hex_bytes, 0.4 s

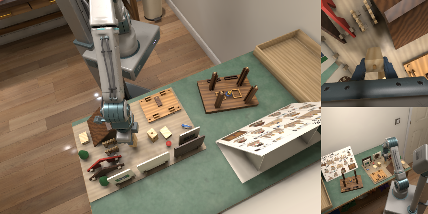R -165 743 284, 1 100 0, 3 0 100, 37. Base. Camera 841, -5 87 49, 100 6 0

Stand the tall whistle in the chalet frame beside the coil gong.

7DD81772C800800800C08800800800
